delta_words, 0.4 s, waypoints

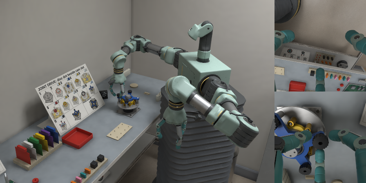R -105 884 1633, 0 100 0, -51 0 86, 34, tips 0 -25 146, 22 12 147, -22 12 147. L 159 736 985, 0 100 0, 25 0 -97, 92, tips 0 54 147, 47 -27 147, -46 -27 146. Base. Camera 1004, 1 47 88, 100 -1 0

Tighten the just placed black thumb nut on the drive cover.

R right 0 ccw 59 close 1t500500500i500500500m500500500 L right 0 open 1t500500500i500500500m500500500 B500500500
